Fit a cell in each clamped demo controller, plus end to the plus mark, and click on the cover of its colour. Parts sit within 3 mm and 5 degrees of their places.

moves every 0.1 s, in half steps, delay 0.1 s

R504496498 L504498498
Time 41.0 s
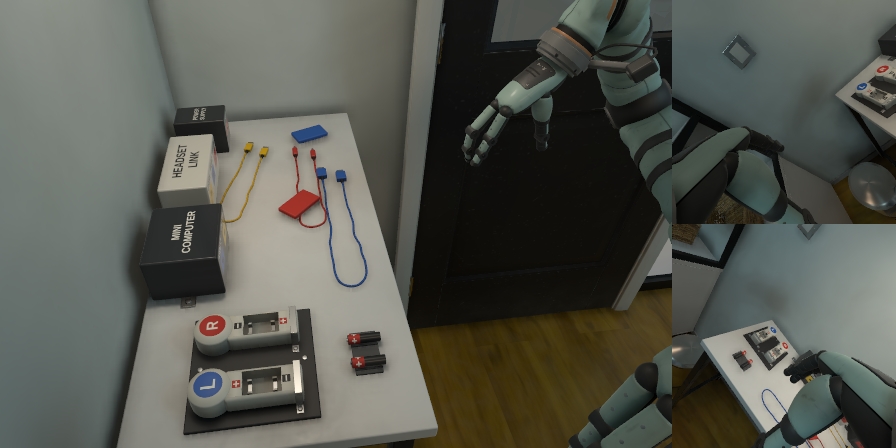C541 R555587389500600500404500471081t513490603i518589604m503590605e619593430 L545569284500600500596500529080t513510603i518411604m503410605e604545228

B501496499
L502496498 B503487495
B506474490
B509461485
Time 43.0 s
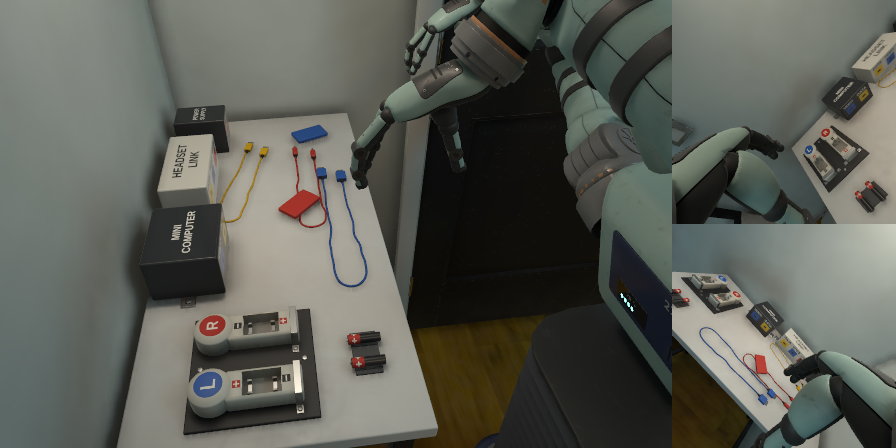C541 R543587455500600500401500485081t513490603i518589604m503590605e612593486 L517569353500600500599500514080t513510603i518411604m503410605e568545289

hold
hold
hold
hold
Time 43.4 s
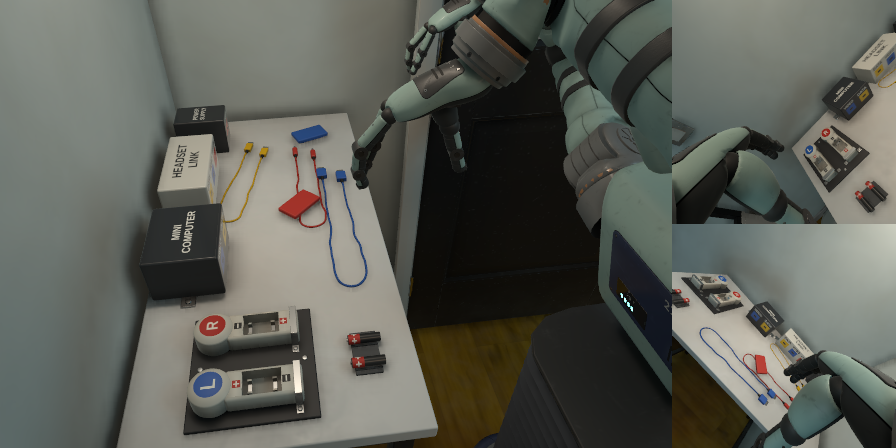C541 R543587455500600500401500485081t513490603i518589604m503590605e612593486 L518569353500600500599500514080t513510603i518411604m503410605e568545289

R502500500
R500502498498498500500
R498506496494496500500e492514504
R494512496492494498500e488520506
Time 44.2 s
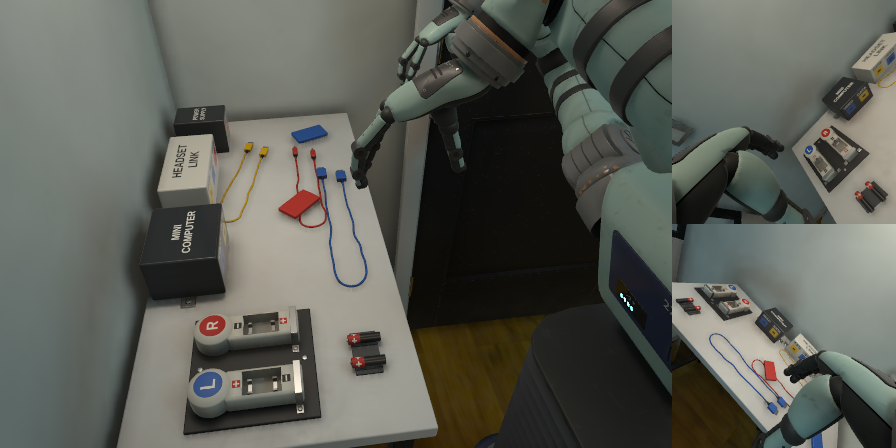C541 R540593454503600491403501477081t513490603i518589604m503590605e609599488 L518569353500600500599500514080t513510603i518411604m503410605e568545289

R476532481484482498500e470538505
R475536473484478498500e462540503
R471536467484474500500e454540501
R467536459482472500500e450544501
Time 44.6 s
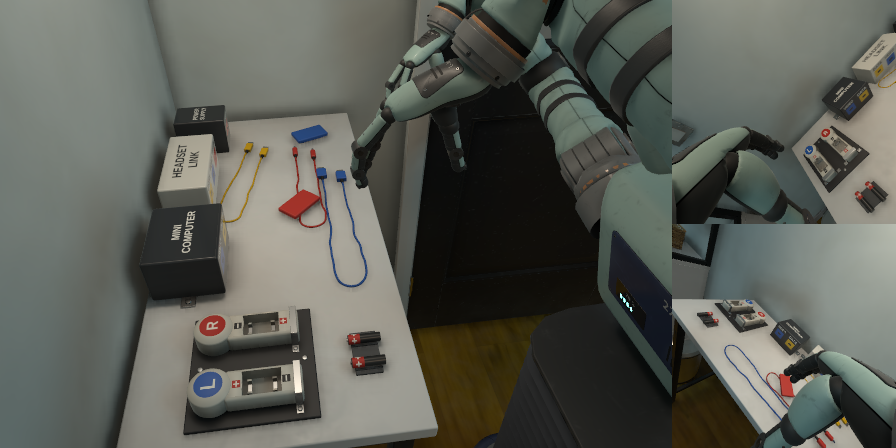C541 R534602449507598480408499462081t513490603i518589604m503590605e603607489 L518569353500600500599500514080t513510603i518411604m503410605e568545289

R463534451482470500500e444538497 Le498498502
R463532441484468500500e438534492 Le498502502
R464530433486466500500e430532488
R462526425486464500500e426526484
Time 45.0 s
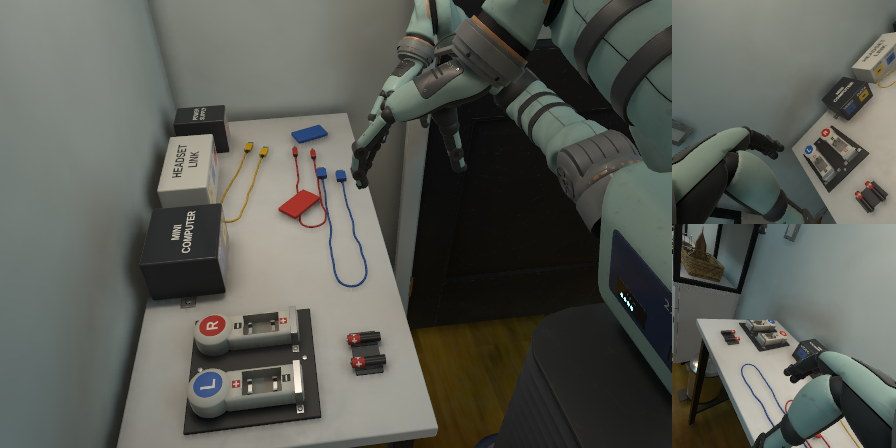C541 R526610437514595471419494441081t513490603i518589604m503590605e591615488 L518569353500600500599500514080t513510603i518411604m503410605e568545289

R464522419488464502500e424520480
R470518413490464504500e423514476
R472514409492464504500e425508474
R472510407492464506500
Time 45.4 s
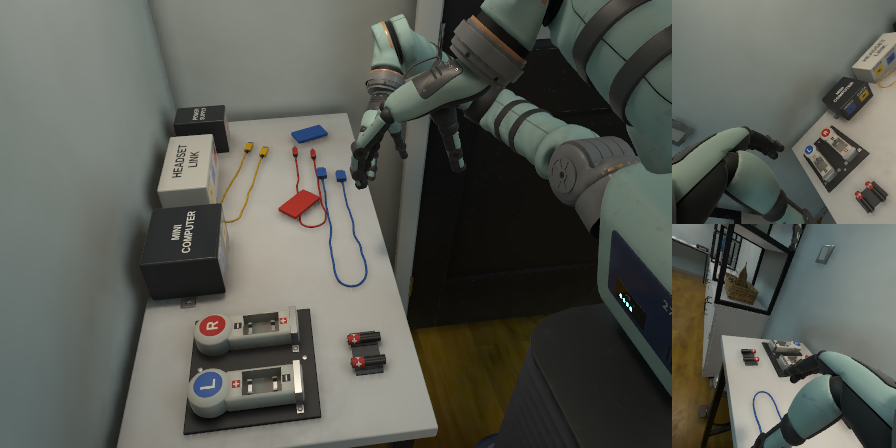C541 R518615419523592469439488422081t513490603i518589604m503590605e575619484 L518569353500600500599500514080t513510603i518411604m503410605e568545289

R474508405492464508500e421500462
R478506403494464510500e423494458
R480502401496466512500e423484454
R484500402498468514500e429476452
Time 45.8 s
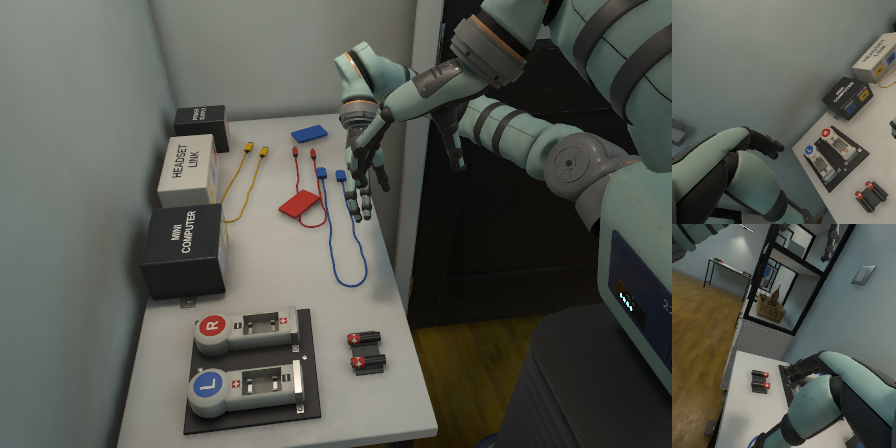C541 R513617399526592472464483409081t513490603i518589604m503590605e558617476 L518569353500600500599500514080t513510603i518411604m503410605e568545289

R490500406500470514500e437468452
R496500412504472516500e445460453
R498502422506474516500e451456453
R498500432508478516500e459452455
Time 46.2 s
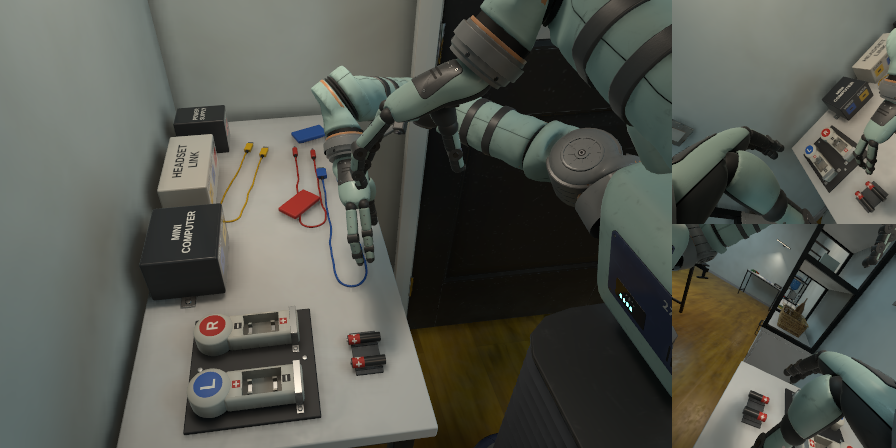C541 R510618379522595480487482402081t513490603i518589604m503590605e544610465 L518569353500600500599500514080t513510603i518411604m503410605e568545289

R500502440510480518500e467450457
R499502450512482518500e475450461
R499500458510486516500e481452464
R499500468510490514500e487458470
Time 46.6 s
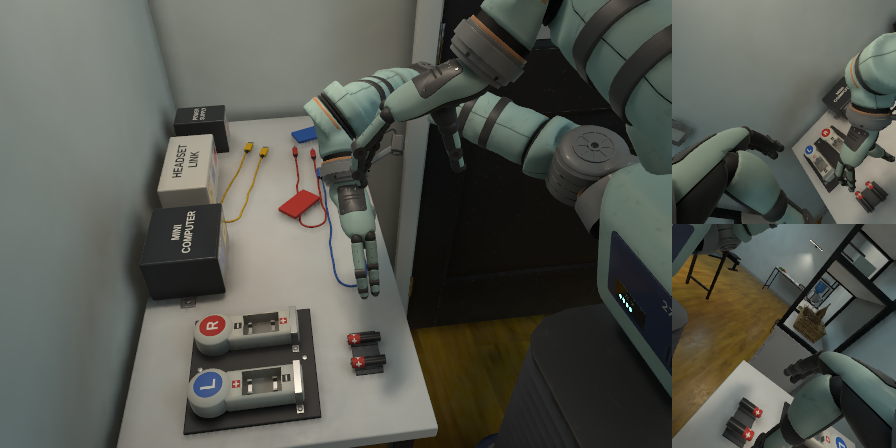C541 R509619368512599490504490401081t513490603i518589604m503590605e537598456 L518569353500600500599500514080t513510603i518411604m503410605e568545289

R499498476510490514500e491462474
R496498482508492512500e493466476
R496498486508496510500e496470482
R498498490506496508500e496478484
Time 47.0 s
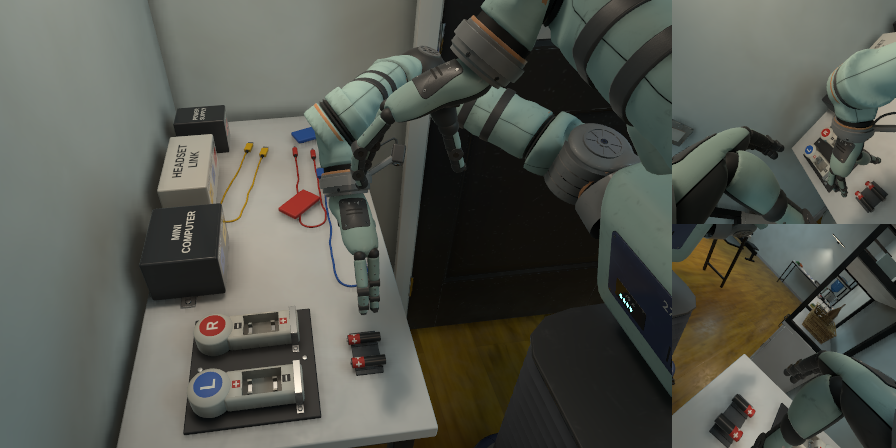C541 R507620363503600497511497401081t513490603i518589604m503590605e535589451 L518569353500600500599500514080t513510603i518411604m503410605e568545289

R500496494e496488488
R502496496502500502500
hold
hold
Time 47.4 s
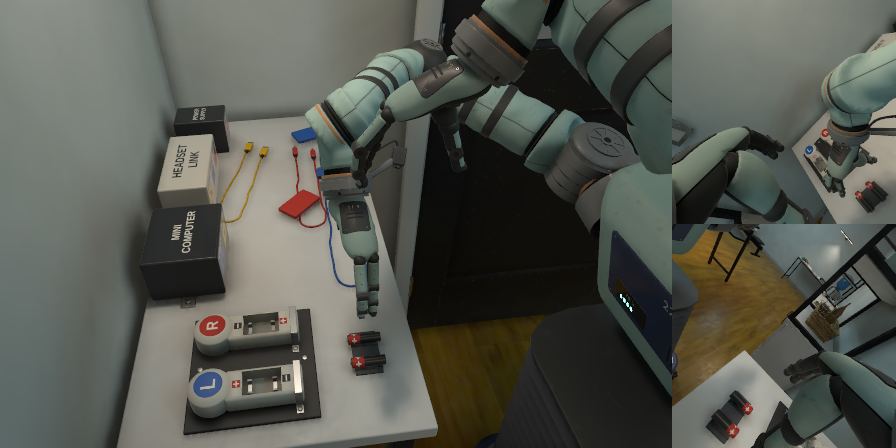C541 R507620362500600500513500401081t513490603i518589604m503590605e535585449 L518569353500600500599500514080t513510603i518411604m503410605e568545289

hold
hold
R502496498
R504494498
hold
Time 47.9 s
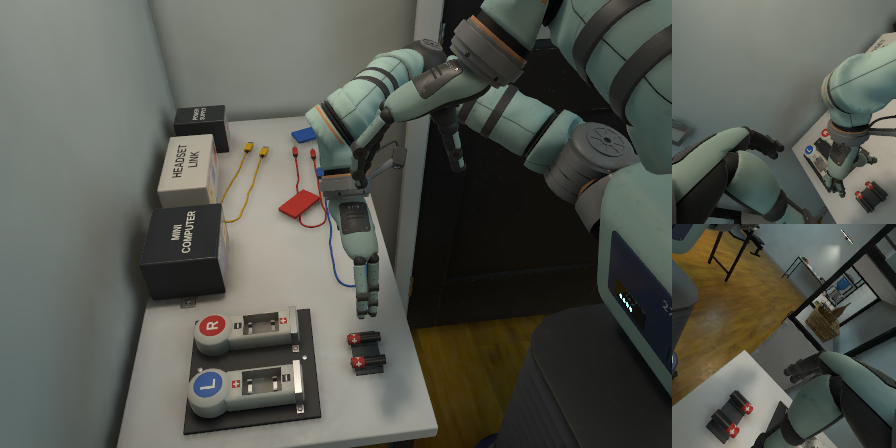C541 R507620362500600500513500401081t513490603i518589604m503590605e535585449 L518569353500600500599500514080t513510603i518411604m503410605e568545289

R504494498
hold
hold
hold
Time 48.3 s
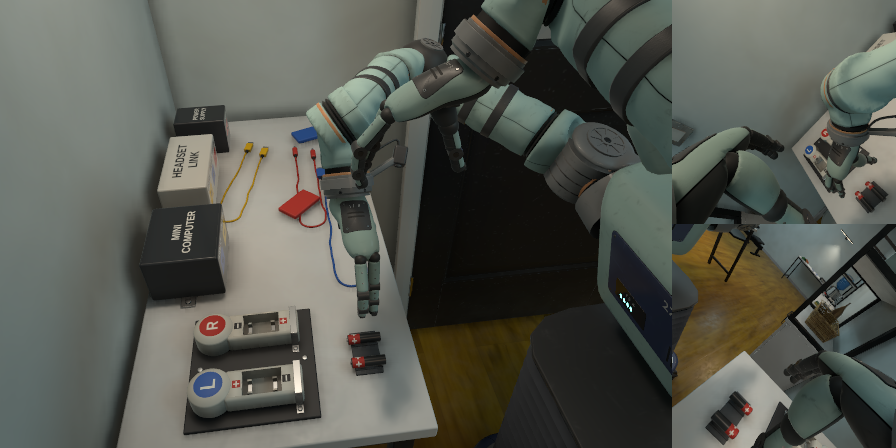C541 R507619362500600500513500401081t513490603i518589604m503590605e535585449 L518569353500600500599500514080t513510603i518411604m503410605e568545289

Rm500498500
Ri498500500m500483498
Ri496500500m500460486
Ri496500500m501453466
Ri497500500m502466461
hold
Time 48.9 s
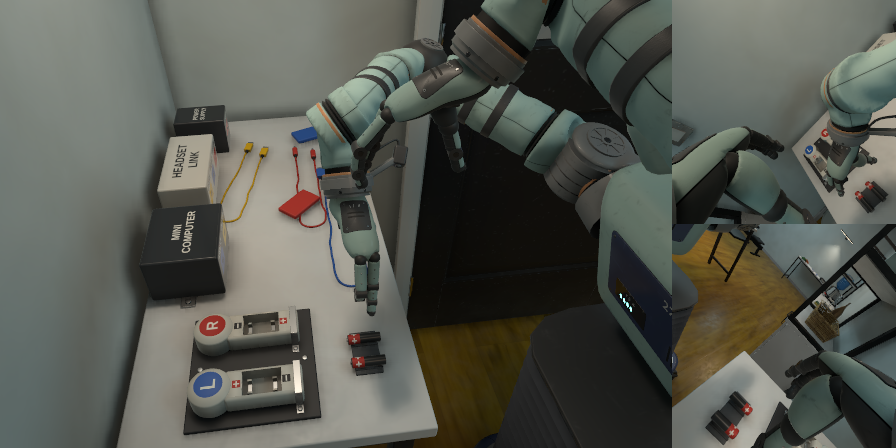C541 R507619362500600500513500401068t513490603i514589604m504550591e535585449 L518569353500600500599500514080t513510603i518411604m503410605e568545289

Rm501497488
Rm500500496
Rt500501500i500499500m500500498
R502500498t500506501i500494501 L510498486e492508486
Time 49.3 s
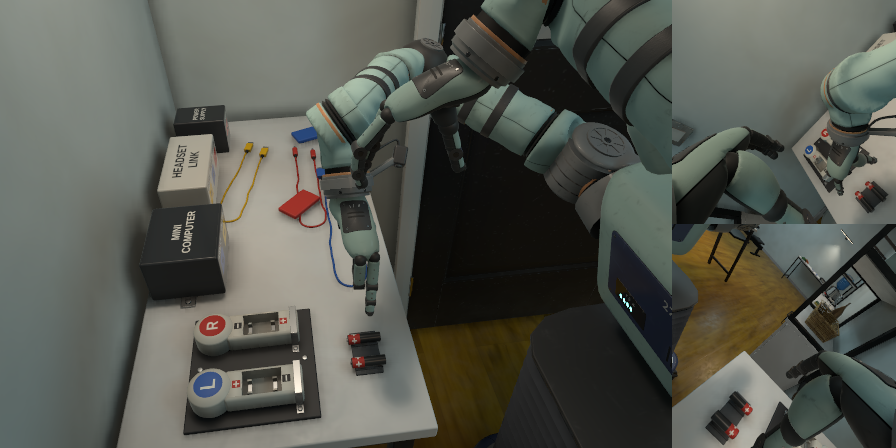C541 R507619362500600500513500401061t513489603i513589604m505537563e535585449 L518569353500600500599500514080t513510603i518411604m503410605e568545289

R502504498t500512501i500489501 L519498470e493512468
R500510498t500515501i500485501 L533496447e503508444
R498514500t500513500i500486500 L546496423
R498520500t500512500i500487500 L554496409
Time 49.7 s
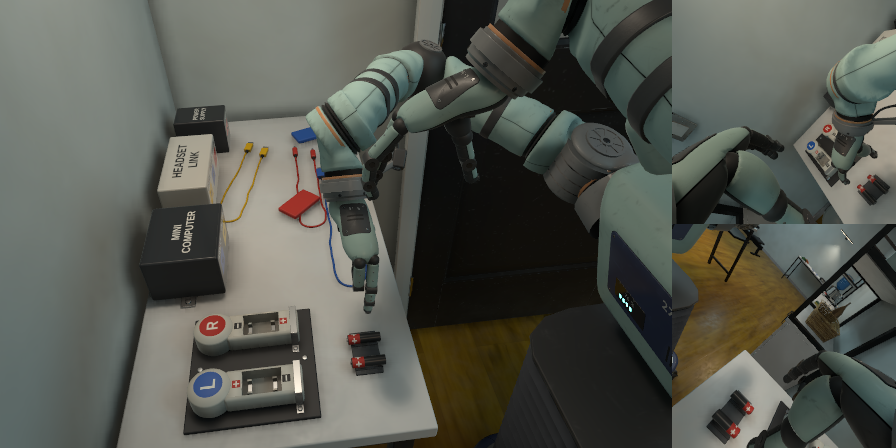C541 R507621362500600500513500401044t513500605i513577605m505537562e535586449 L521569347500600500599500514080t513510603i518411604m503410605e569546282

R496530500t500512500i500489500 L556496407
R494536502t500511499i500491499m500500499 L552496413
R492538504t500498500i499500500m500500501 L546496421
R492538504t500501500i500499500m500500501 L538498439
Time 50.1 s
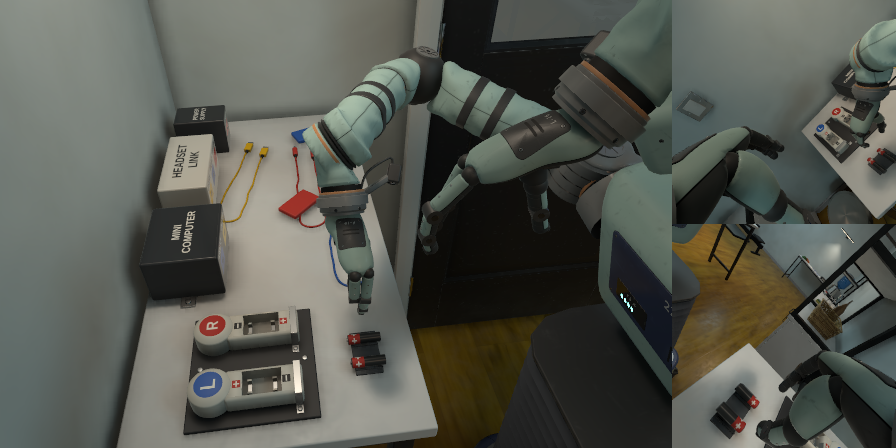C541 R505628362500600500513500401022t513515604i513563605m505537562e534589449 L532569328499600500599501514080t513510603i518411604m503410605e578547263

R494534502t501510499i501490499m500500499 L527498459
R494530504t499500500i500500501m500500499 L515496478
R496524502t500501500i500501500
R500520502m500500501
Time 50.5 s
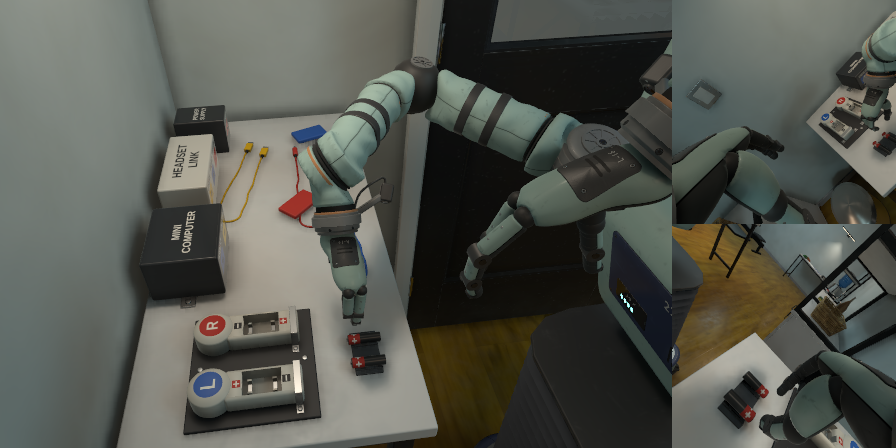C541 R503636363500600500513500401015t513519604i513558605m505536562e533593450 L538569318500600500599500514080t513510603i518411604m503410605e585549254

R502516502
R502510500
R502506498
hold
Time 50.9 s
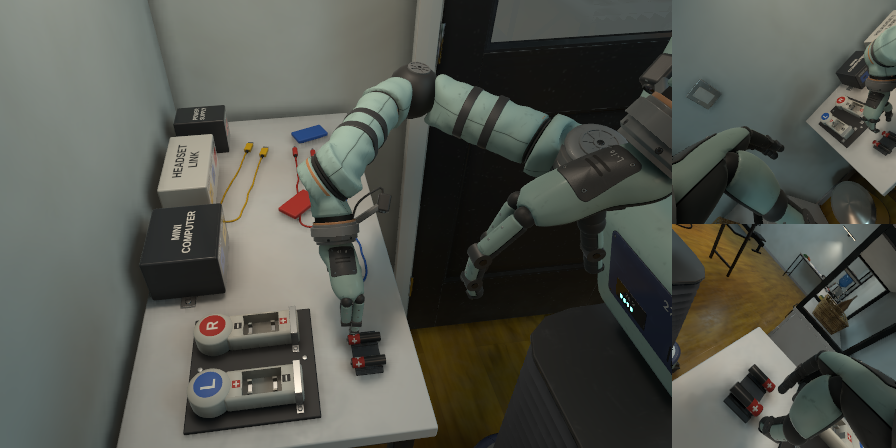C541 R503640363500600500513500401019t513517604i513561605m505536562e533596450 L538569318500600500599500514080t513510603i518411604m503410605e585549254

R502498500
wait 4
L504496500
L506494500
hold
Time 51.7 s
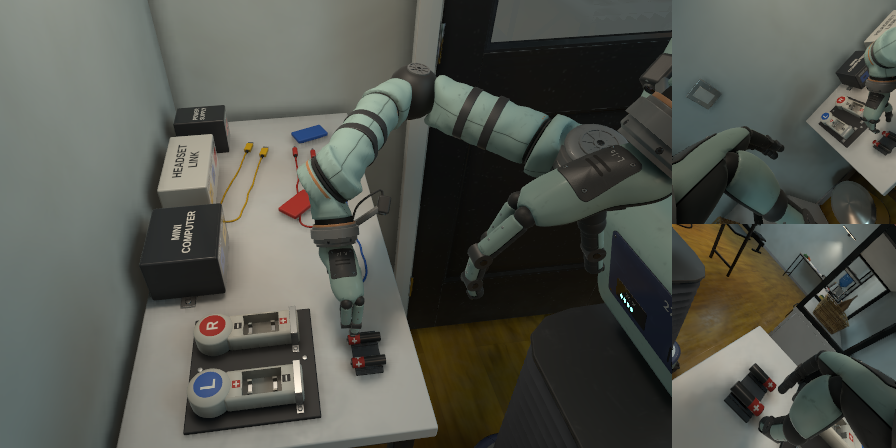C541 R503641363500600500513500401019t513517604i513561605m505536563e533596450 L538569318500600500599500514080t513510603i518411604m503410605e585549254

hold
R514510496t500501500
R524522493t500505500i500496500
R526532495e500508502
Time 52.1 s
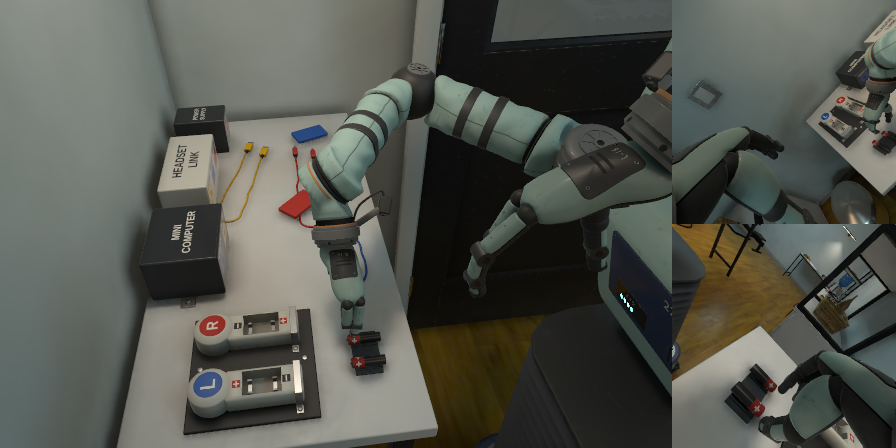C541 R504642363500600500513500401019t513517604i513561605m505536563e533596450 L538569318500600500599500514080t513510603i518411604m503410605e585549254

R522536497t500505500
R514528496t500504500i500496500
R506518498t500504500
Rt500504500i500496500
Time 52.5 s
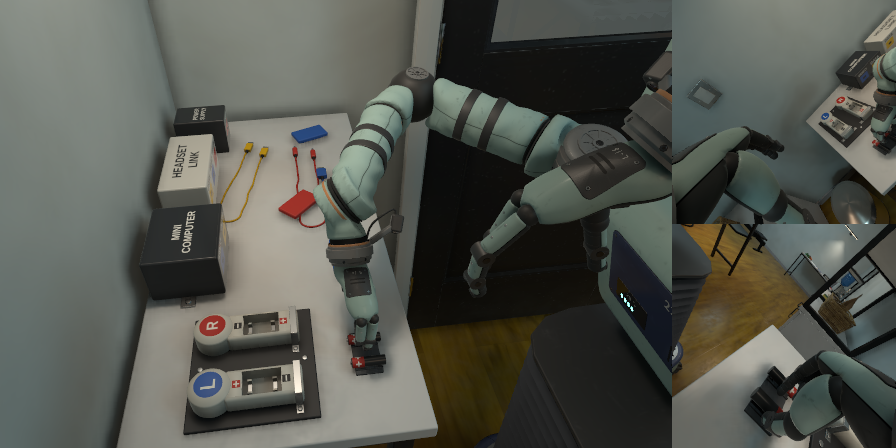C541 R508649362500600500513500401012t513523604i513557605m505536563e533598451 L538569318500600500599500514080t513510603i518411604m503410605e585549254

Rt500504500i500496500
Rt500504500i500496500
Rt500499500i500496500
Ri500496500
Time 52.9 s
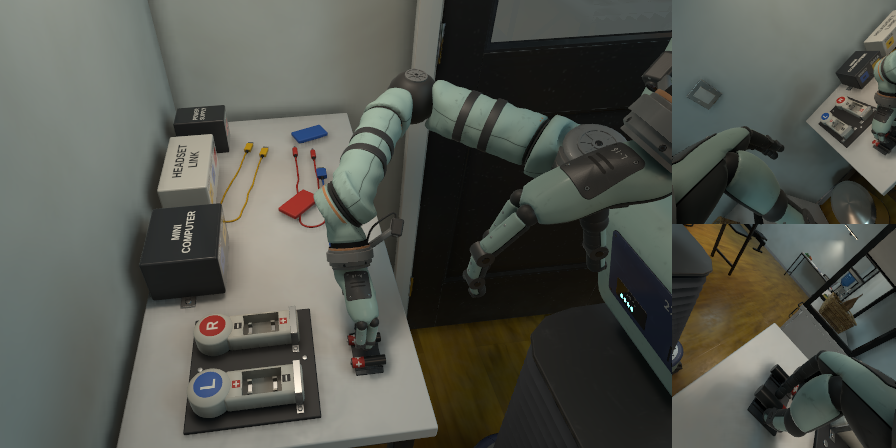C541 R508650362500600500513500401006t513526605i513553605m505536563e533599451 L538569318500600500599500514080t513510603i518411604m503410605e585549254

Ri500496500 L502498498
R502496500i500495500
R500480498t500505499i500498499
R494460496t500510498i501495498m500500498
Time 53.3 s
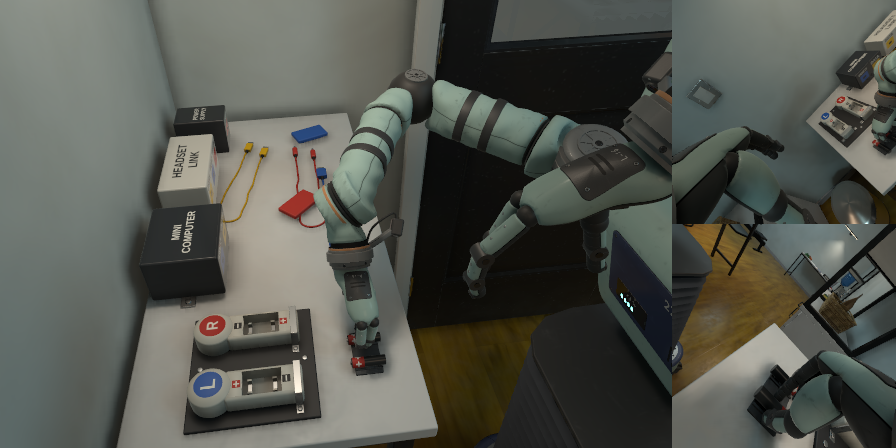C541 R508650362500600500513500401006t513524605i513549606m505536563e533599451 L538569318500600500599500514080t513510603i518411604m503410605e585549254

R476436483t501514496i502492496m500500497
R455424471t501511497i502491497
R433436458t501511497i502489496m500500497
R419458450500502502500t501510497m500500497
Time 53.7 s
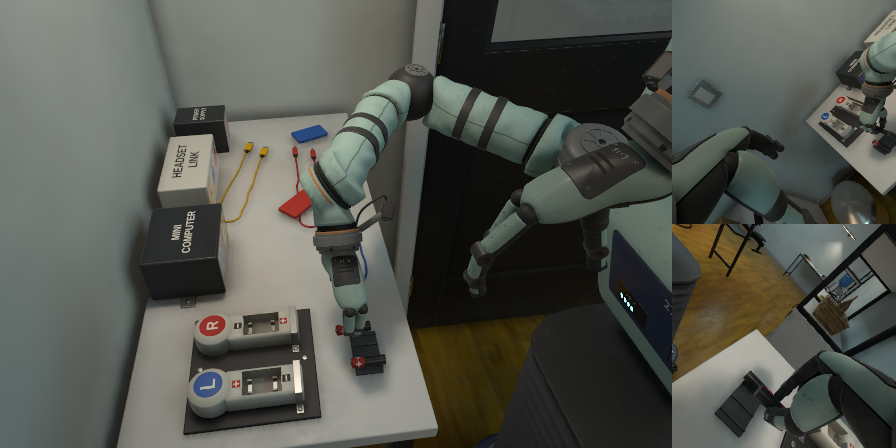C541 R502638359500600500513500401003t513527604i514549605m505537560e530595446 L539569318500600500599500514080t513510603i518411604m503410605e585549254

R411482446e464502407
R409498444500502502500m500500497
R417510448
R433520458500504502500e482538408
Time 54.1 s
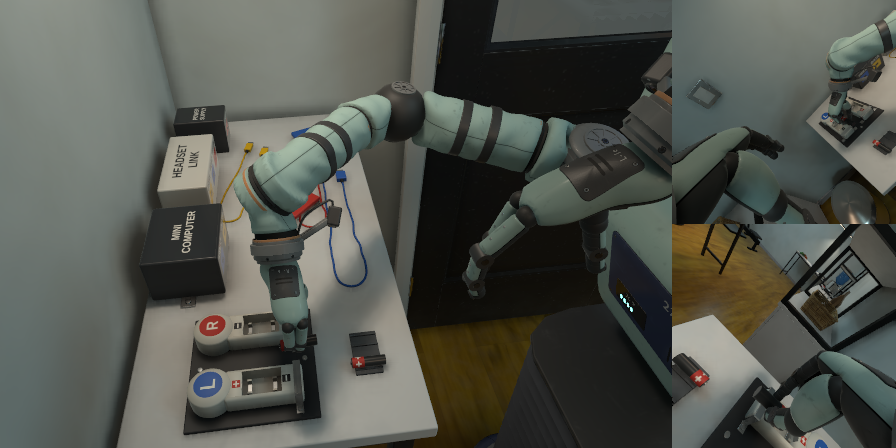C541 R483634347501600500512500401003t513527604i514549605m505537557e523595426 L538569318500600500599500514080t513510603i518411604m503410605e585549254

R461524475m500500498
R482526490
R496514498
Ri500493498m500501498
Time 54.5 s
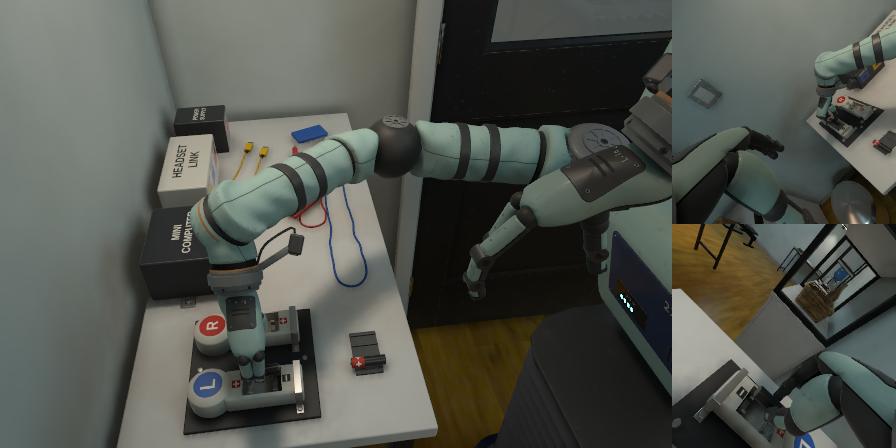C541 R473639340501600500511500401000t513530604i515545604m505537554e521601413 L538569318500600500599500514080t513510603i518411604m503410605e585549254

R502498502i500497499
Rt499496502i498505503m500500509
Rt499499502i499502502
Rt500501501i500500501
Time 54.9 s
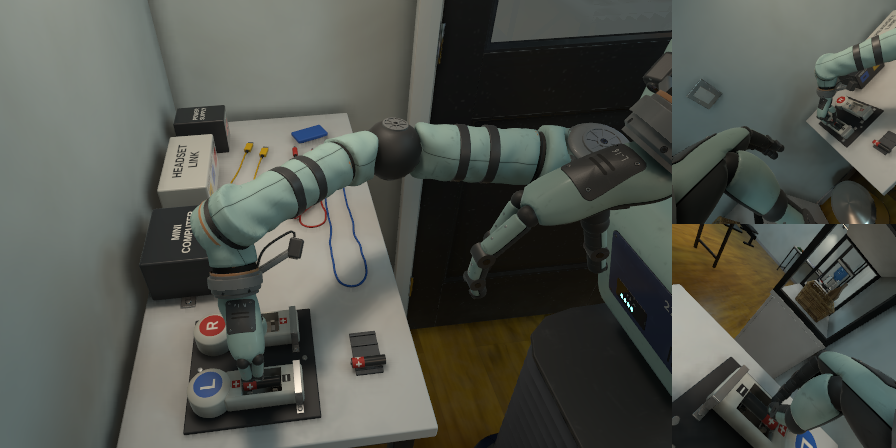C541 R473639340500600500510500401000t513533603i514543604m505537555e521601413 L538569318500600500599500514080t513510603i518411604m503410605e585549254

R504500502500498500500t500504501i500496500
R504504500500496500500t500505500
R504506500500496500500t500502500i500499500
R504508500t501507498i501493498m500500499
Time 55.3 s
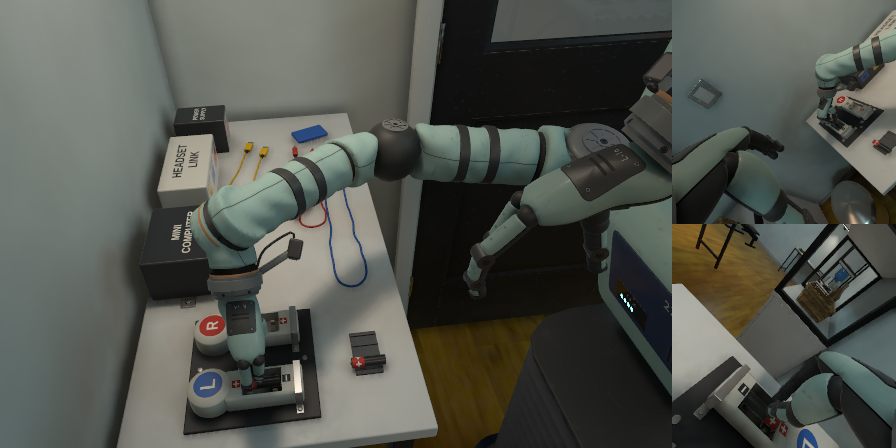C541 R473640340500600500512500401000t513533605i514544606m505537563e521602412 L538569318500600500599500514080t513510603i518411604m503410605e585549254

R504510500t501505498i501494498m500500497
R504510500
R504510502m500500497
R504514502t501508498i501494498
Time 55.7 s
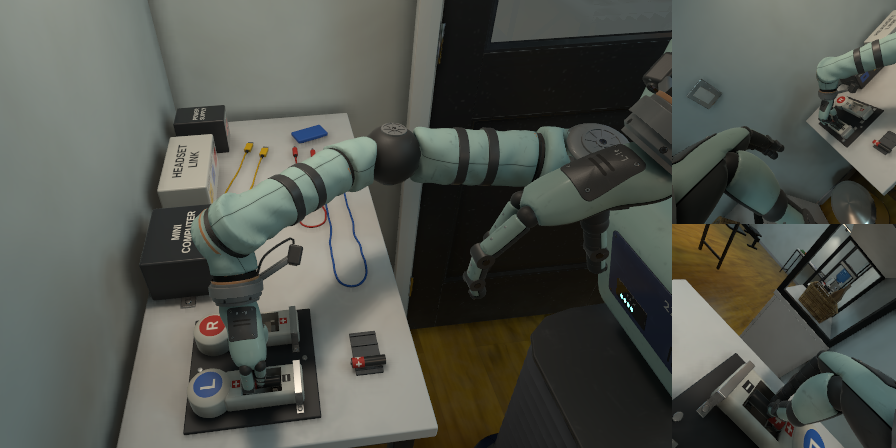C541 R473643340500600500513500401000t513533605i514542605m505537560e520603412 L538569318500600500599500514080t513510603i518411604m503410605e585549254

R502518500t501510497i501493497m500500498
R502518500500500500500t501507499i500498500m500499500
R502514500t502512497i502491497
Rt501511497i501493498m500500499
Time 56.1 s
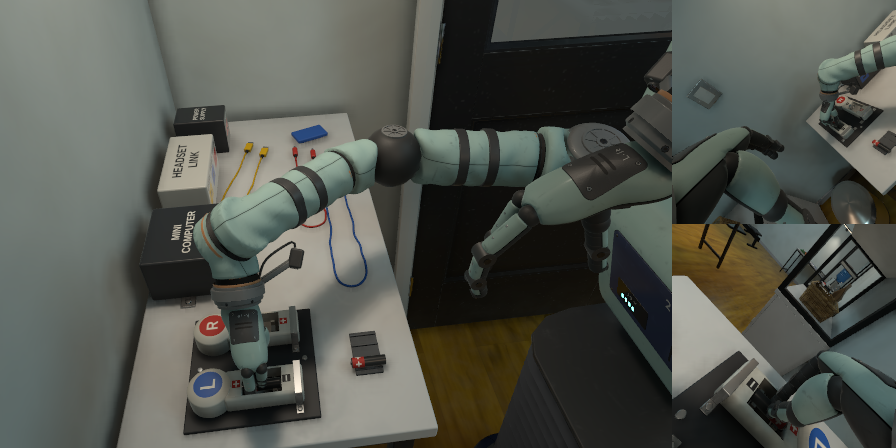C541 R473644341500600500513500401000t512533605i514541605m505537558e520604413 L539569318500600500599500514080t513510603i518411604m503410605e585549254

Rt502510497
Ri501492497
Rm500500499
R502508498t502508497i501494498
R502494498t501499499i499504501m500500502
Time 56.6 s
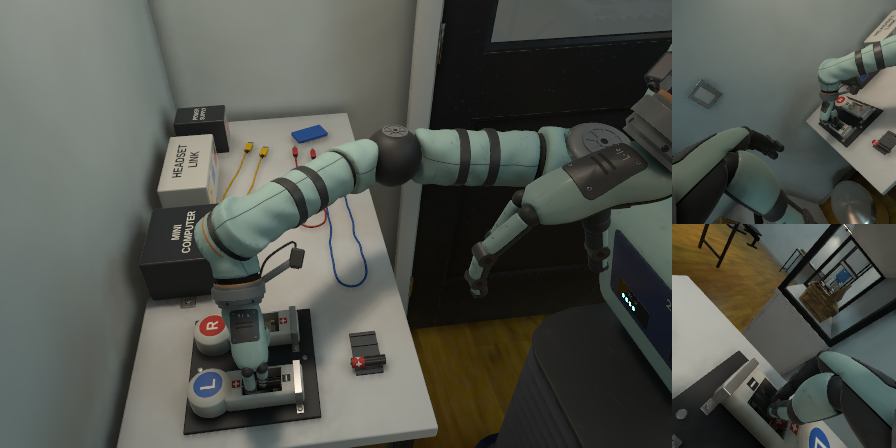C541 R473644341500600500513500401000t512533605i515541605m505537557e520604412 L539569318500600500599500514080t513510603i518411604m503410605e585549254

R512472502t501488499i498516501m500500504
R530444511t501485499i498520500m500500505
R555436523t500486500
R579456534i499510499e514470576
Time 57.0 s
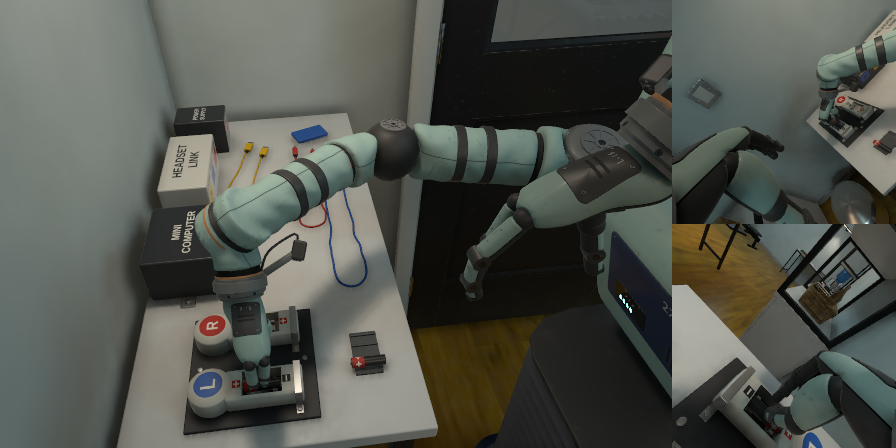C541 R475639341500600500513500401007t513525605i514552606m505537561e521601416 L538569318500600500599500514080t513510603i518411604m503410605e585549254

R591480538e520478583
R593498538
R585510534
R571524530
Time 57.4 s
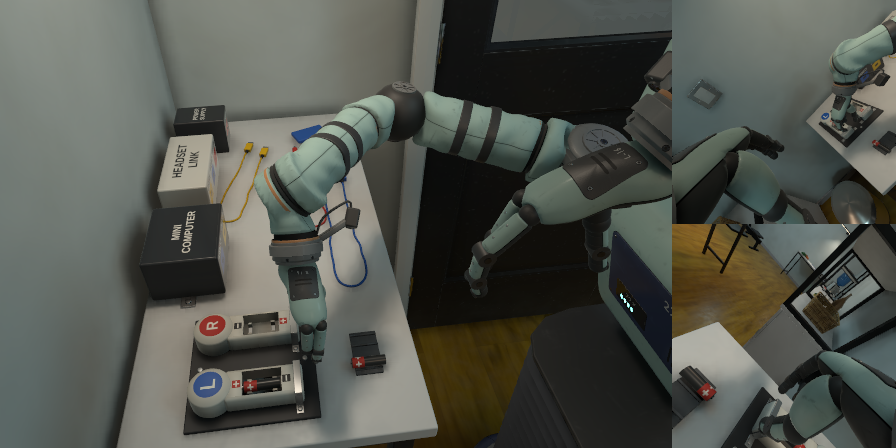C541 R493633349499600500513500401020t513517605i513562605m505537562e525596434 L539569318500600500599500514080t513510603i518411604m503410605e585549254

R551528521
R528526511
R512518502
hold
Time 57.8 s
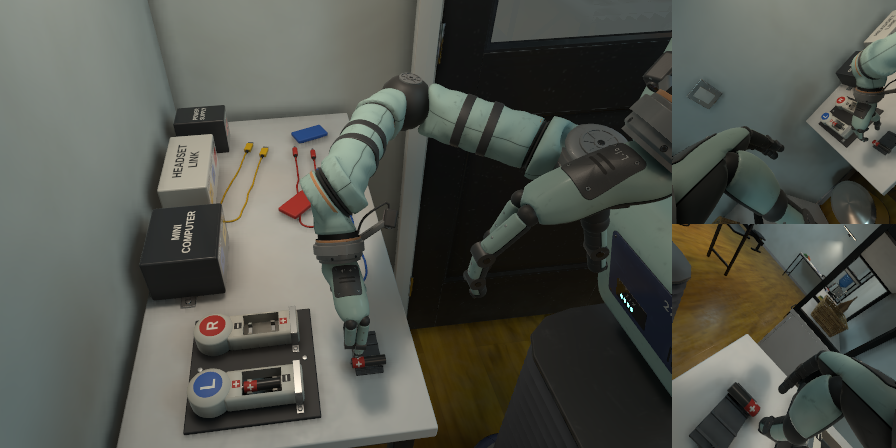C541 R504639354499600500513500401020t513517605i513562605m505537562e528597443 L538569318500600500599500514080t513510603i518411604m503410605e585549254

hold
hold
hold
R502498500
hold
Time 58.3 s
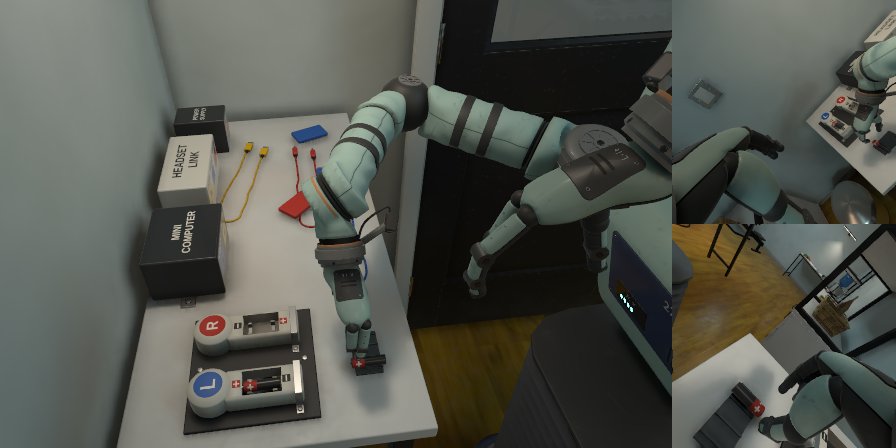C541 R505640354500600500513500401020t513517605i513562605m505537562e528598443 L538569318500600500599500514080t513510603i518411604m503410605e585549254

R500500502
hold
hold
hold
R514510496t500507500i500496500
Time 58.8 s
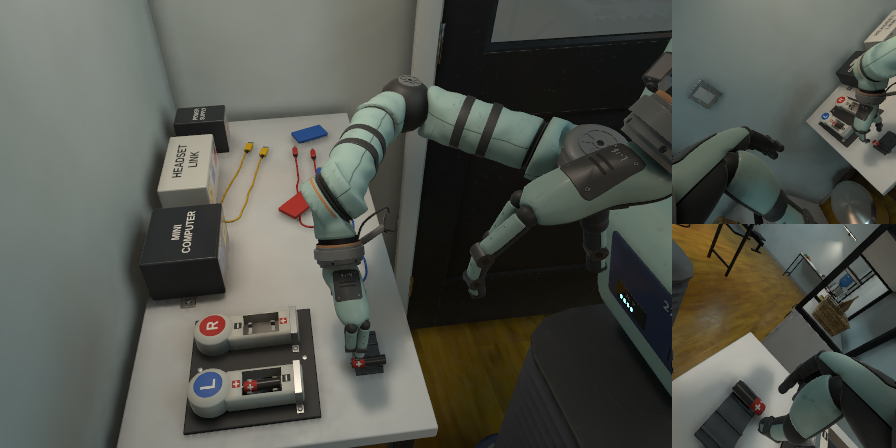C541 R504641354500600500513500401020t513517605i513562605m505537562e528598443 L538569318500600500599500514080t513510603i518411604m503410605e585549254

R524522493
R524532493t500507499i500496500
R518536496t500506499i500496500
R512530498t500504500i500496500
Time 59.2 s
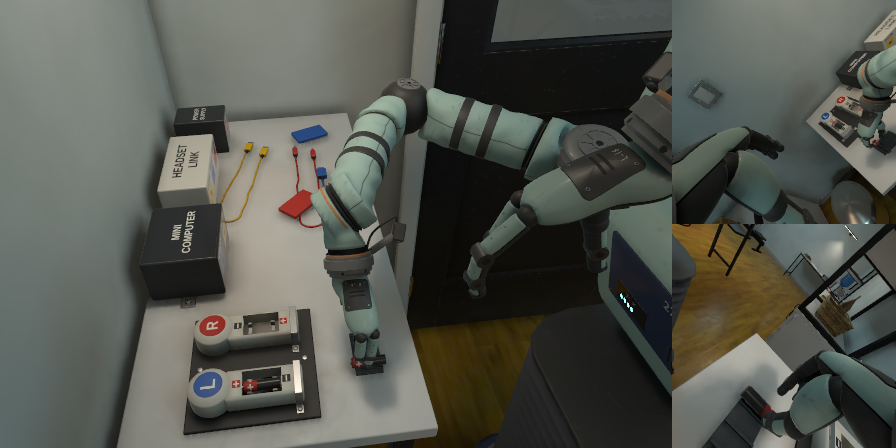C541 R508646353500600500513500401012t513523605i513558605m505537562e528600443 L538569318500600500599500514080t513510603i518411604m503410605e585549254

R506518500i500496500e498508498
R502506500t500503500i500496500e498502496
Rt500504500i500496500e498502496
Rt500504500i500496500
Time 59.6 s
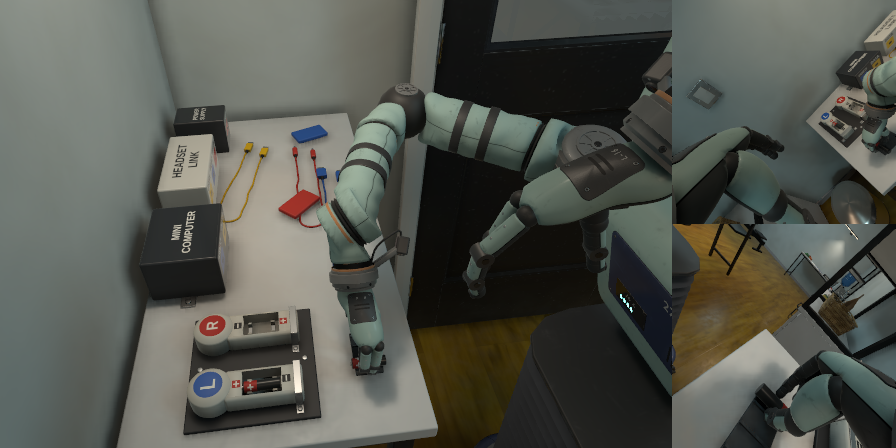C541 R509650352500600500513500401006t513527605i513554605m505537562e528602444 L538569318500600500599500514080t513510603i518411604m503410605e585549254

Rt500499500i500496500
Rt500503499i500498499
Rt501507498i501494498m500500499
Rt501512496i502491497m500500497
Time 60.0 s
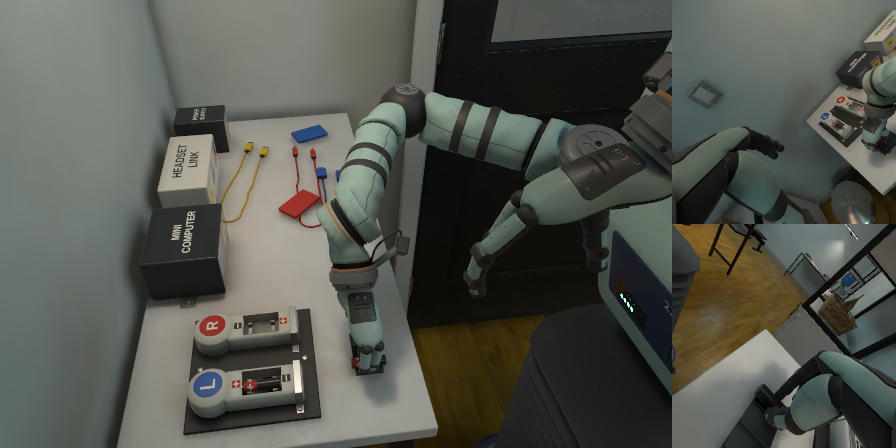C541 R509650352500600500513500401005t513527605i513551606m505537562e528602443 L538569318500600500599500514080t513510603i518411604m503410605e585549254

Rt501512496
R502496500i501491497m500500497
R500478500500504500500m500500497
R498458500500512498500
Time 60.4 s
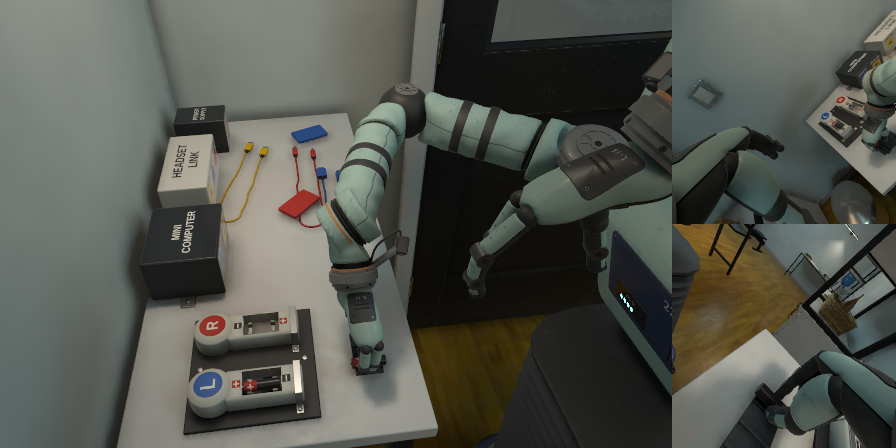C541 R509650353500600500513500401002t513529604i514551605m505537559e528602444 L538569318500600500599500514080t513510603i518411604m503410605e585549254

R488450504500534496500m500500497
R478448507500554494500
R474452509498564496500
R472460509498568498500i502490497m500500498
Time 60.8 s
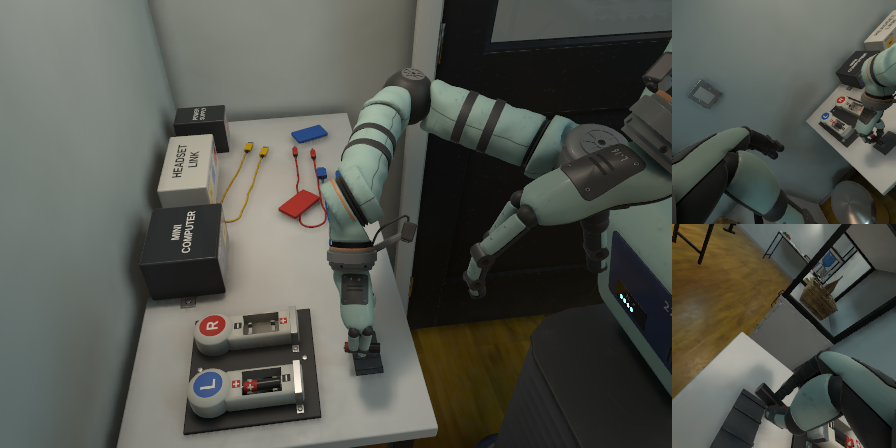C541 R506641353503600500489500401002t513529604i513551605m506537556e530595445 L538569318500600500599500514080t513510603i518411604m503410605e585549254

R472468509500570500500
R474474509502570502500
R474482509502568502500m500501498
R474490509502568502500e501464476
